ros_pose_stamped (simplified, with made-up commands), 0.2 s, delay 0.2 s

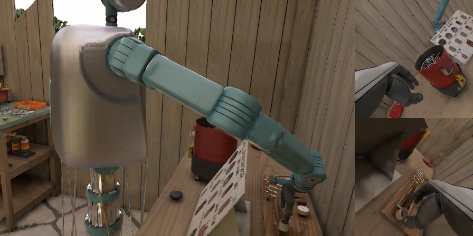R 482 -418 907, 0 1 -100, 62 79 0, 46, tips 15 16 124, 21 77 125, 4 77 125. L 465 229 1094, 16 -21 -97, -57 78 -26, 21, tips 15 -29 125, 21 -64 125, 4 -65 125. Base. Camera -166 -969 1401, 41 87 -27, 91 -41 6
right_pose: {position: {x: 0.4818, y: -0.4176, z: 0.9073}, orientation: {x: -0.325, y: -0.946, z: -0.002, w: 0.001}}
right_gripper: {position: 0.0462}
right_thumb: {thumb_x: 0.0149, thumb_y: 0.0161, thumb_z: 0.1240}
right_index: {index_x: 0.0209, index_y: 0.0773, index_z: 0.1254}
right_middle: {middle_x: 0.0043, middle_y: 0.0774, middle_z: 0.1252}
left_pose: {position: {x: 0.4648, y: 0.2286, z: 1.0944}, orientation: {x: -0.311, y: 0.941, z: -0.125, w: 0.042}}
left_gripper: {position: 0.0206}
left_thumb: {thumb_x: 0.0149, thumb_y: -0.0288, thumb_z: 0.1245}
left_index: {index_x: 0.0213, index_y: -0.0644, index_z: 0.1250}
left_middle: {middle_x: 0.0037, middle_y: -0.0646, middle_z: 0.1251}
base: {forward: 0.0000, left: 0.0000, turn_left: 0.000}

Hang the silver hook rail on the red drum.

right_pose: {position: {x: 0.4816, y: -0.4180, z: 0.9032}, orientation: {x: -0.326, y: -0.945, z: -0.002, w: 0.000}}
right_gripper: {position: 0.0458}
right_thumb: {thumb_x: 0.0150, thumb_y: 0.0161, thumb_z: 0.1240}
right_index: {index_x: 0.0209, index_y: 0.0773, index_z: 0.1253}
right_middle: {middle_x: 0.0044, middle_y: 0.0768, middle_z: 0.1251}
left_pose: {position: {x: 0.4646, y: 0.2287, z: 1.0943}, orientation: {x: -0.311, y: 0.941, z: -0.125, w: 0.042}}
left_gripper: {position: 0.0205}
left_thumb: {thumb_x: 0.0151, thumb_y: -0.0291, thumb_z: 0.1237}
left_index: {index_x: 0.0213, index_y: -0.0645, index_z: 0.1250}
left_middle: {middle_x: 0.0037, middle_y: -0.0646, middle_z: 0.1250}
base: {forward: 0.0000, left: 0.0003, turn_left: 0.000}
